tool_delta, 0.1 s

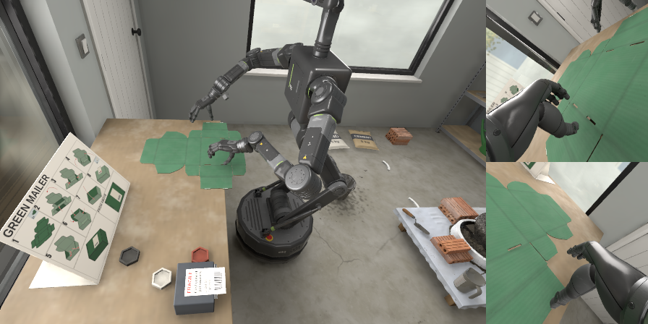R -163 781 1232, -8 99 -9, -89 -11 -44, 96, tips 15 -12 123, 21 104 125, 4 106 125, -13 107 122, -28 104 102. L -43 773 900, -40 92 -4, 85 35 -38, 58, tips 15 -13 124, 21 -81 125, 4 -92 125, -12 -82 122, -27 -84 109. Base. Camera 1624, 6 66 75, 100 -9 0

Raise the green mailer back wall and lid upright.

R490510500496502489500t500500500i500501500m500500500r500500500l500500500 L523498495512496513496t500500500i500500500m500507500r500500500l500500500 B500500500
